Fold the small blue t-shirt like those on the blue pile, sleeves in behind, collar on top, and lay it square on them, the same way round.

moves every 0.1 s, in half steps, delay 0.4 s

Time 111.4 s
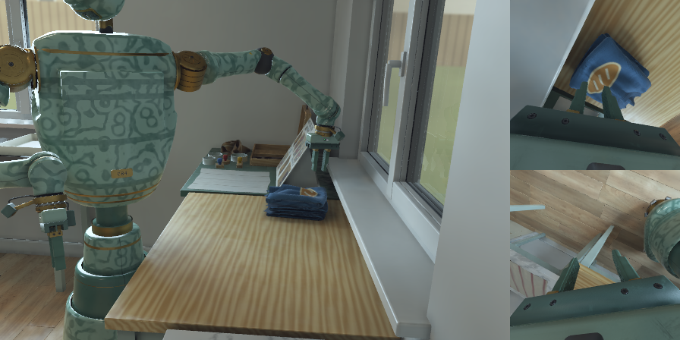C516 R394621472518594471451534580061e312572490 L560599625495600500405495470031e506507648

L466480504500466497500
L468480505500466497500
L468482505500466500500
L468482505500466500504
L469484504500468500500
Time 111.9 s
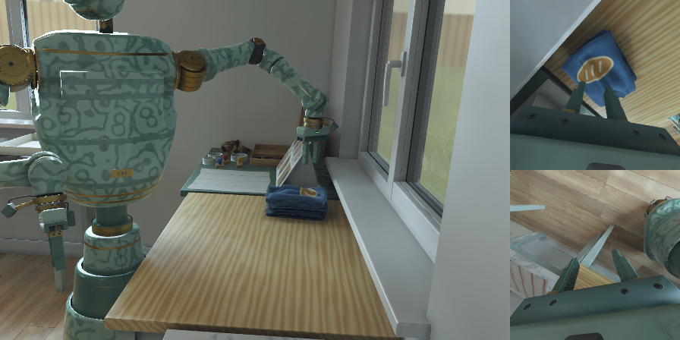C516 R394621472518594471451534580061e312572490 L552593626499600500417499444035e499499654

L469486504500468500500
L469486504499466502500
L469486504499466502504
L472488504500468500500
L472490504500470500500e483484502
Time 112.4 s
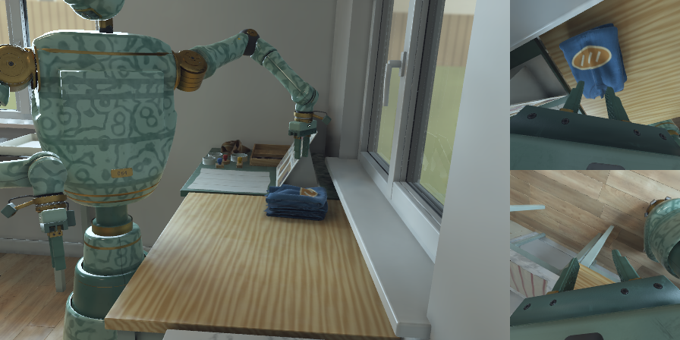C516 R394621472518594471451534580061e312572490 L544589627501600500438500422039e493492656

L474490505500470500500
L475492503500470500504
L476492502500472500500
L478492503499474502500
L480494502499478502500
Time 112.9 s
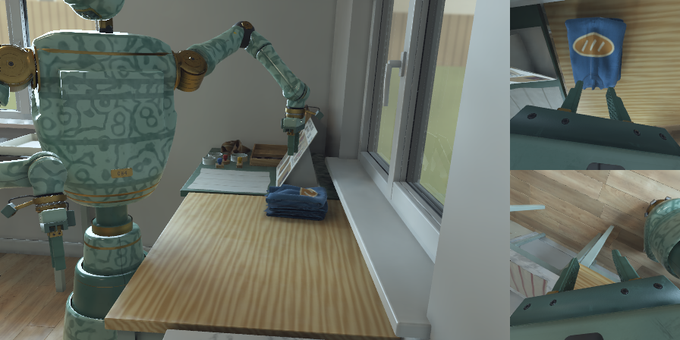C516 R394622472518594471451534580061e312572490 L536586628500600500463500407043e488485657

L483496502500482500500
L489498501500488500500
L494498501500494500503
hold
hold
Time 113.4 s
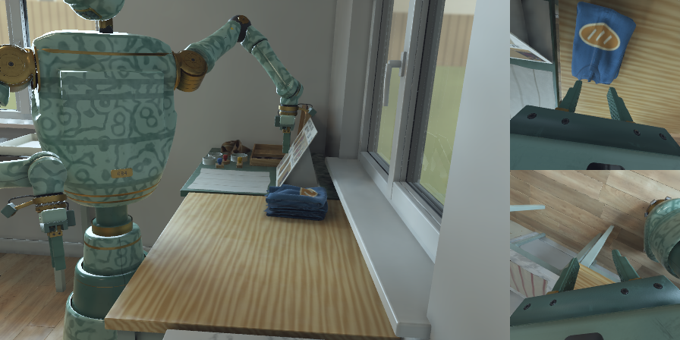C516 R394621472518594471451534580061e312572490 L531584629500600500486500401047e485480656

hold
hold
L499512502
L498524503500502500503
L495534504
L495536504500500500503
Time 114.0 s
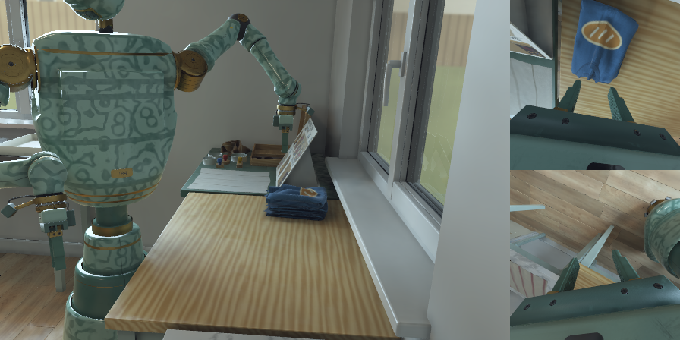C516 R394621472518594471451534580061e312572490 L530584629500600500490500401050e484479656

L495542504e519524502
L495546506500500500503
L495550506
L494550505500500500504
L494550505
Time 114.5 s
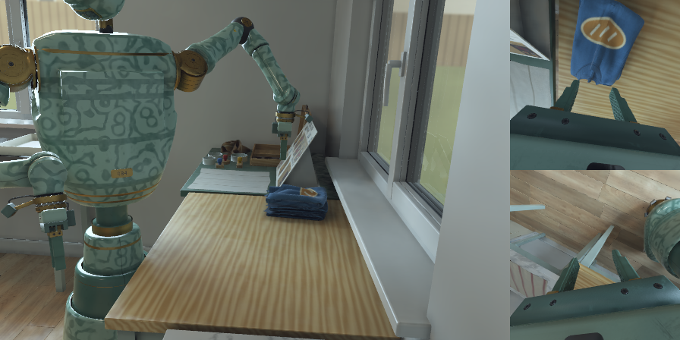C516 R394621472518594471451534580061e312572490 L529592630500600500489500401056e487482655

L494550505500500500503
L494550505
L494548505
L494544505
L495538506501500498504e516528495
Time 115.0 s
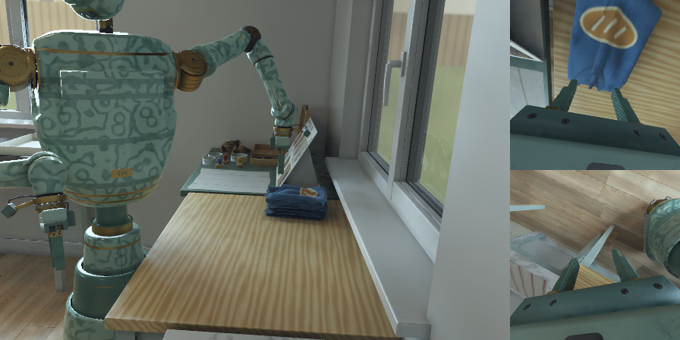C516 R394621472518594471451534580061e312572490 L527605631500600499489499401066e493489655

L495534506
L495528504
L496516502
L500504500
hold
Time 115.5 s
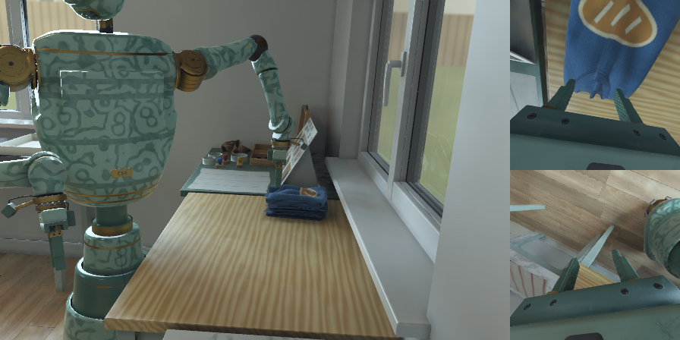C516 R394621472518594471451534580061e312572490 L526617632500600500489500401070e500496653

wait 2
L500500500
L500502500
hold
L500502500
hold
L499502502
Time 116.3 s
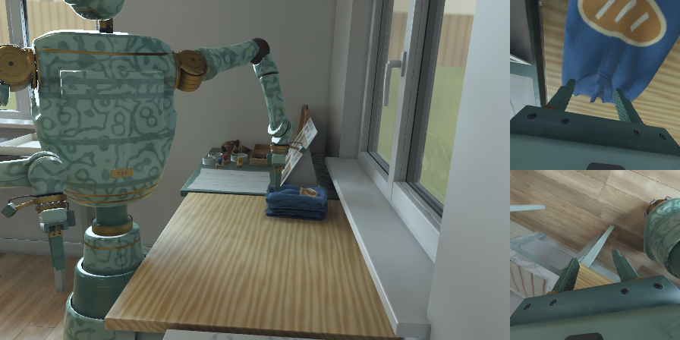C516 R394621472518594471451534580061e312572490 L526620632500600500489500401070e501499652

L499502502
L500502500
L500502500
L500502500
L500502500
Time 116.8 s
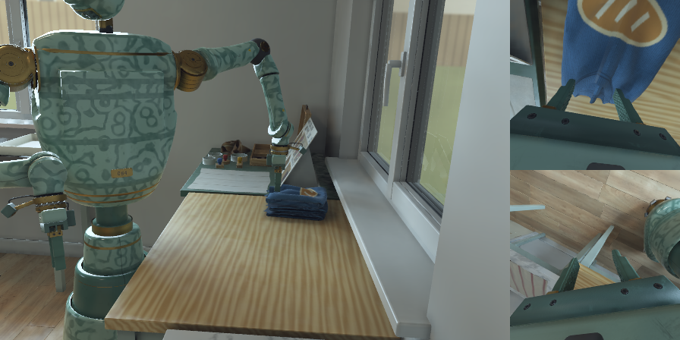C516 R394621472518594471451534580061e312572490 L526620632500600500489500401070e502499651

L500502500
L500502500
L499502502
L499502502
L500502500
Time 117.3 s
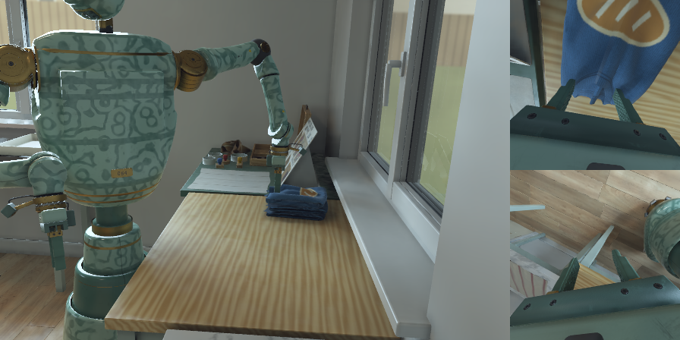C516 R394621472518594471451534580061e312572490 L526621632500600500489500401070e502500651

hold
hold
hold
hold
L500504500
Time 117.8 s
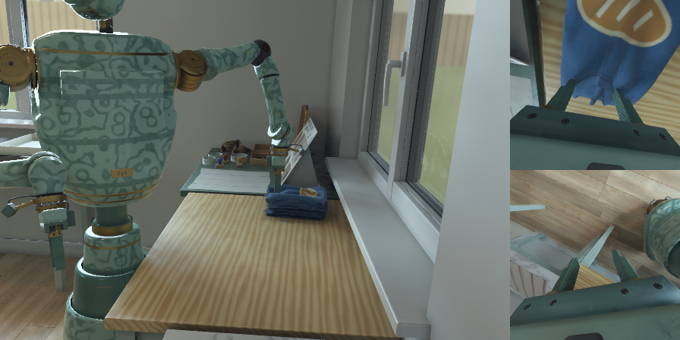C516 R394621472518594471451534580061e312572490 L526622632500600500489500401070e503500651

L500506500
L499508502
L497506500
L498506499
L500506500
L500508500
L500508500
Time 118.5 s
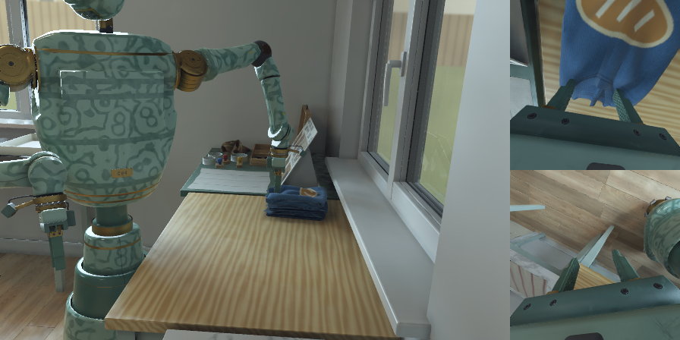C516 R394621472518594471451534580061e312572490 L526623632500600500489500401070e503501651

L500506500
L499506502
L499506502
L500508500
L500508500
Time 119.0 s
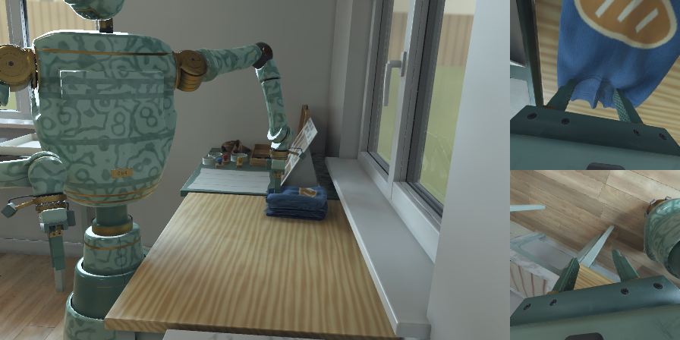C516 R394621472518594471451534580061e312572490 L525625632500600500489500401070e504503650

L500508500
L500498500
hold
hold
hold
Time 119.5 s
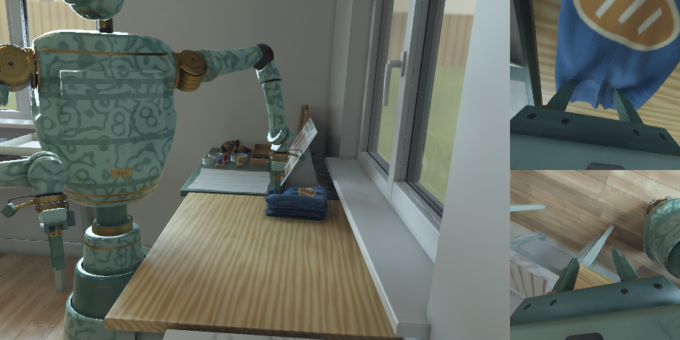C516 R394621472518594471451534580061e312572490 L525627632500600500489500401070e505504649

hold
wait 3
L500500500500500500505
hold
L500500497502500501505
L499502494
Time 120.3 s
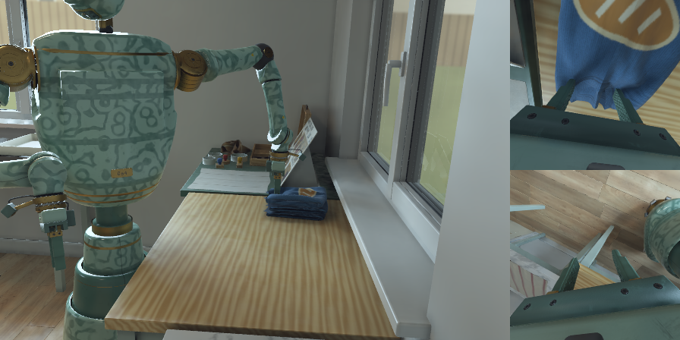C516 R394621472518594471451534580061e312572490 L525626632500600500489500401070e505504649

L499502492500500500505
L499500494
L499500494500500500505
L499500494
L499502494500500500506
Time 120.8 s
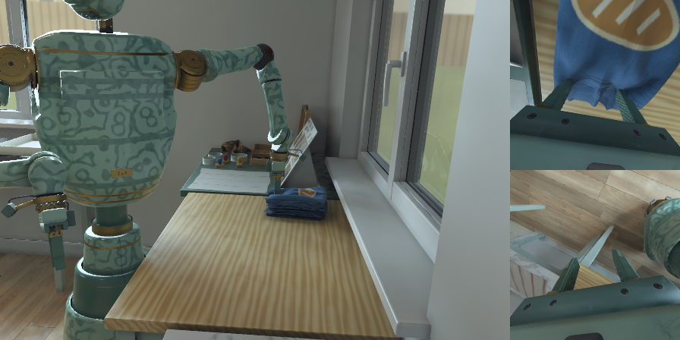C516 R394621472518594471451534580061e312572490 L525626632500600500489500401080e505504649

L499500494
L499500494500500500505
L499500494
L499502492
hold
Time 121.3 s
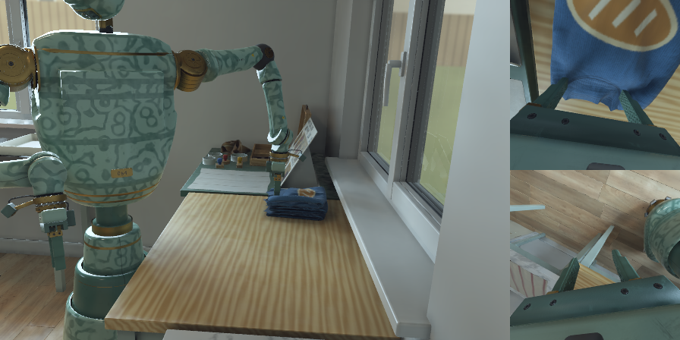C516 R394621472518594471451534580061e312572490 L525626630500600500490500401095e506504649

hold
hold
hold
hold
hold
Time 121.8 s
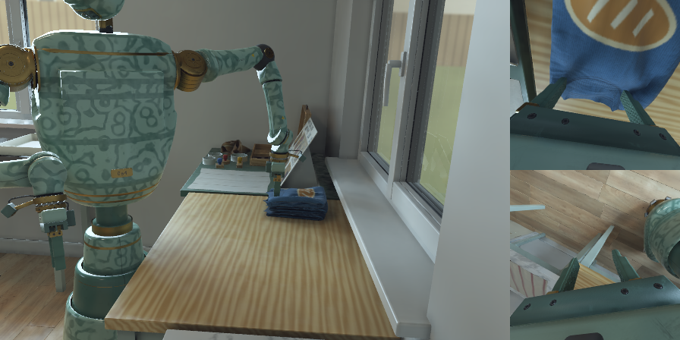C516 R394621472518594471451534580061e312572490 L525626629500600500490500401099e506504649

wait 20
L500488500
L500478500
L500470500
L500466500502500501510
L500460500
L502456501
L502454501
L504452501
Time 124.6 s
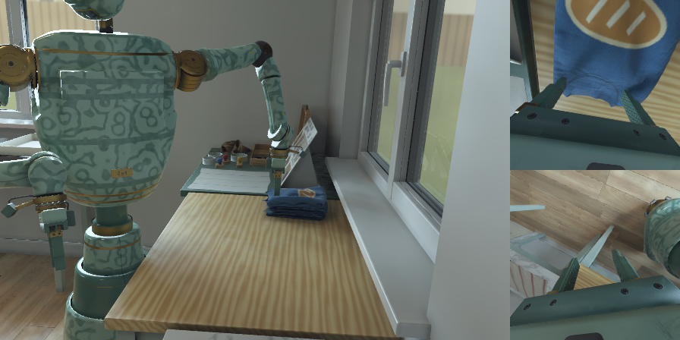C516 R394621472518594471451534580061e312572490 L525622628500600500490500401100e504501650

L506450499e471472515
L507448501
L506450499
L507450501
L506450499
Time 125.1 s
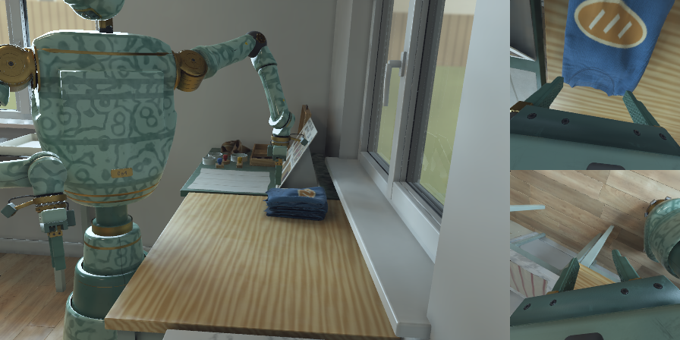C516 R394621472518594471451534580061e312572490 L526611629500600500490500401110e499493652

L504452501
L504454501
L504456501
L503458500
L503462500
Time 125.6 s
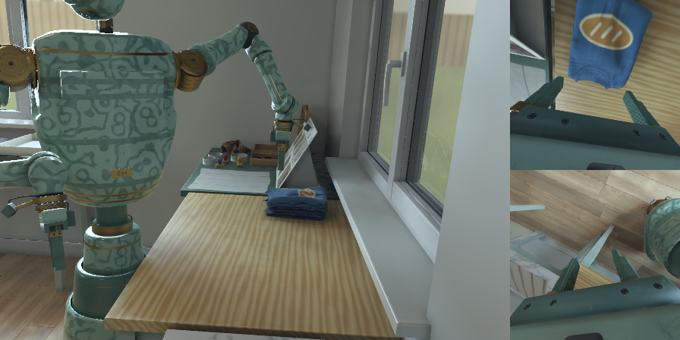C516 R394621472518594471451534580061e312572490 L527597629500600501490501401110e491486655

L503468500
L503474500e484494508
L503484500e489500507
Le495500504
hold
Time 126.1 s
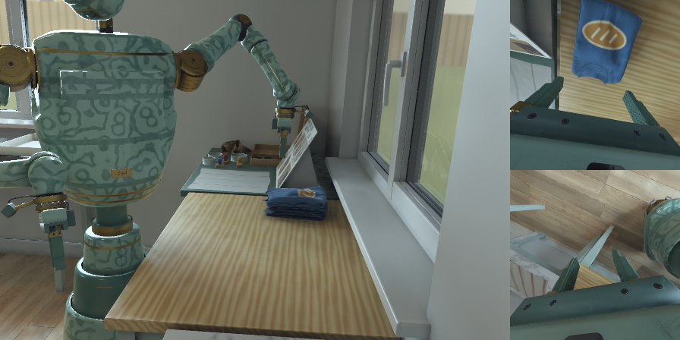C516 R394621472518594471451534580061e312572490 L528587629500600501490501401110e486479655

hold
L496498492501500498500
L493496482504502495500
L494496475506502492500
L494498472507502491500
L492502468509502492500
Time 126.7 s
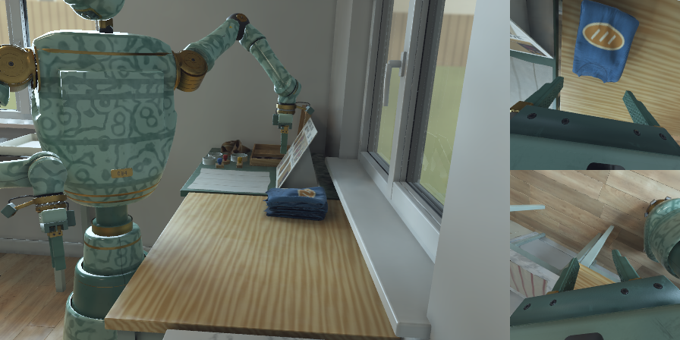C516 R394621472518594471451534580061e312572490 L529583629500600501490501401110e483479656

L491504465510502490500
L490506464510502490500
L489508461510502490500
L488512460511502489500
L489516459513502487500
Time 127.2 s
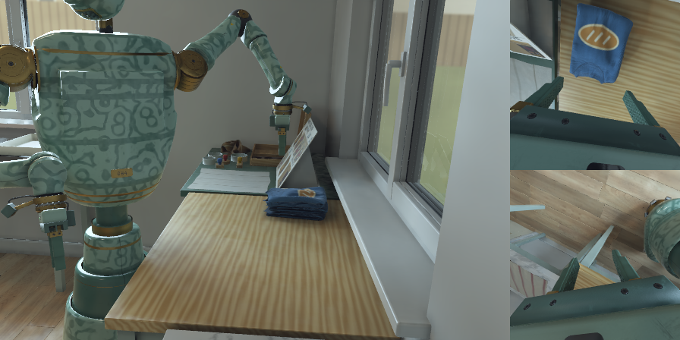C516 R394621472518594471451534580061e312572490 L528583624505600505488506401110e486475652

L490518457513502487500
L489518456513504487500
L487522455514504488500
L487524455513502487500
L489526456513502487500
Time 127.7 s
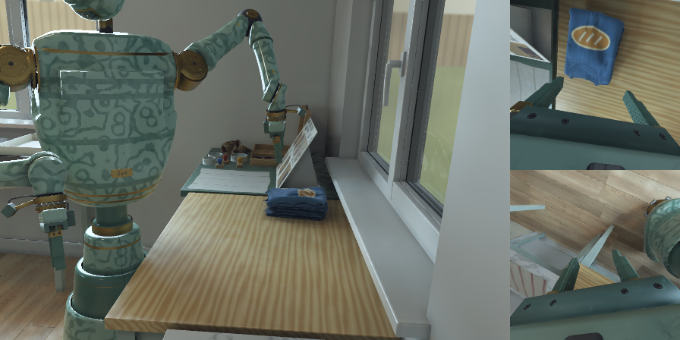C516 R394621472518594471451534580061e312572490 L525585613516597516488519402110e495476646

L490526454513502487500
L488528453513502487500
L489532456513504487500
L489534459513504487500
L489534459513502487500
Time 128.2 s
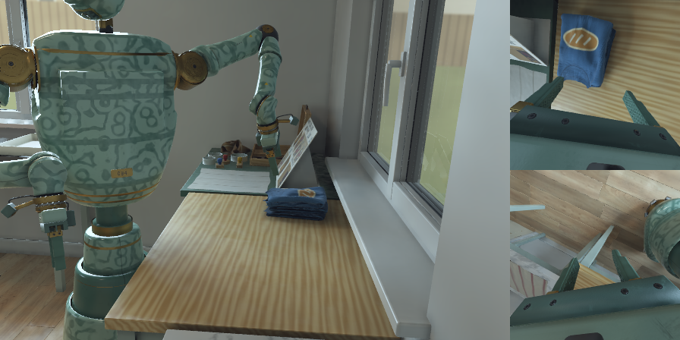C516 R394621472518594471451534580061e312572490 L522591601528592527488531406110e509491638

L491532460513502487500
L491532460513504487500
L491534463511504489500e492596455
L491534463511504489500e496572449
L493534467509504489500e499552446
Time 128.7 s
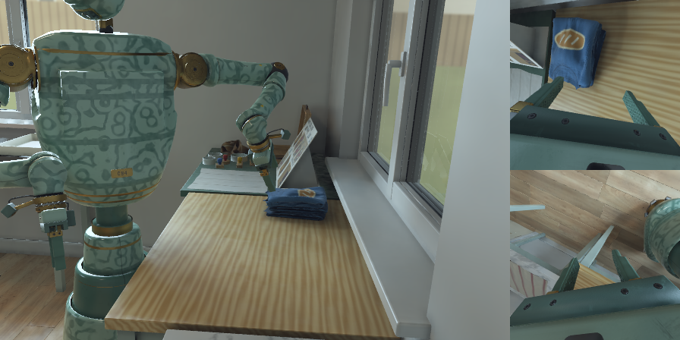C516 R394621472518594471451534580061e312572490 L519599589538585537491543410110e518523632

L493532469507504491500e500538447
L492530474506502492500e507518445
L494528478506502492500e514500440
L497516488e512492459
hold
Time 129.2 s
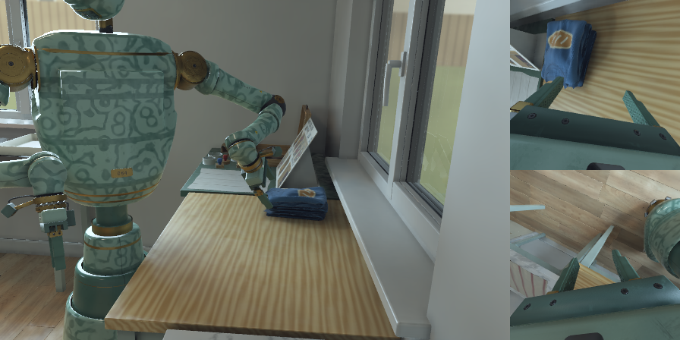C516 R394622472518594471451534580061e312572490 L517608579547577544494552415110e516547620

L499500502
hold
hold
L504492505502504504500
L507484511501510508500
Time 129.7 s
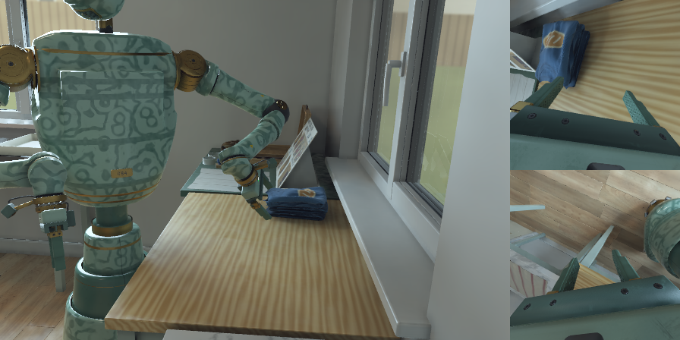C516 R394622472518594471451534580061e312572490 L516614574551572546495556417110e519548609

L509480515500516510500
L511480516500518510496
L513480515499520512500
L513482515499520512500
L514484518499522514500
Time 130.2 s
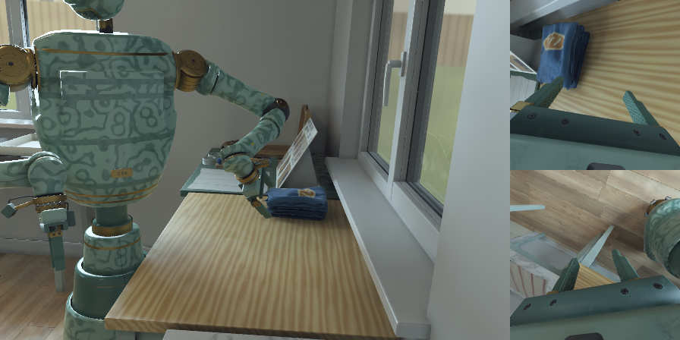C516 R394622472518594471451534580061e312572490 L517613575551574545491556418110e519546612

L514486521501522516497
L516486522501524516500
L516488522501526516500
L516490522499528517500
L516490522499528517496
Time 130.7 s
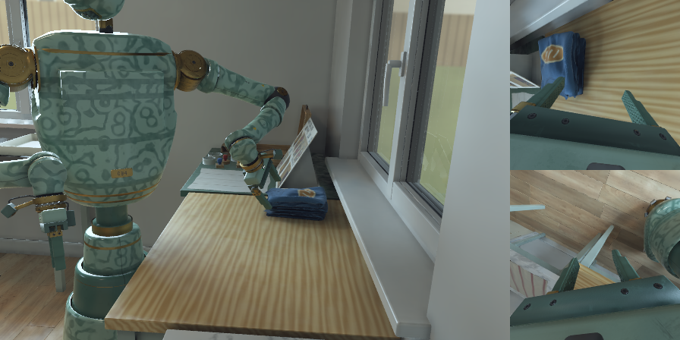C516 R394621472518594471451534580061e312572490 L520608579550579535470554421106e519537622

L517492523499528517500
L516494525499528517500
L516496525498530519500
L516498525498530519496
L516500525498530519500
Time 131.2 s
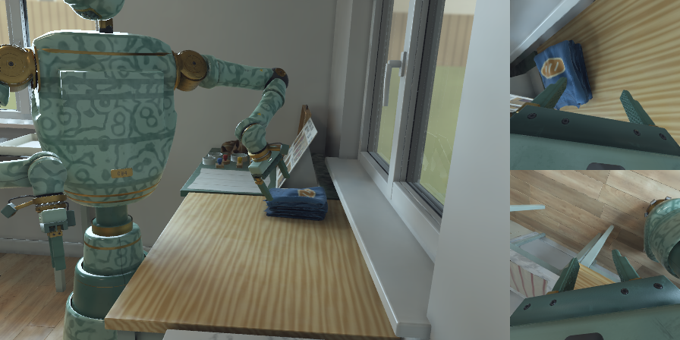C516 R394621472518594471451534580061e312572490 L524605585545586524446548431099e518522632

L516502525499528517500e479462524
L516504525499530517500e481468518
L516506525499530517496
L515508527501528518500
L514510524499528517500
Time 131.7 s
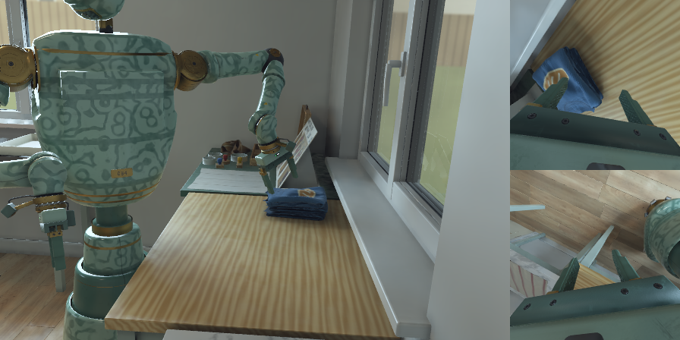C516 R394621472518594471451534580061e312572490 L528604592535593513423537449095e513506640

L514512524499528517500
L514512524499528517497
L514512524499526514500
L513514523500524513500
L511516521500522513500
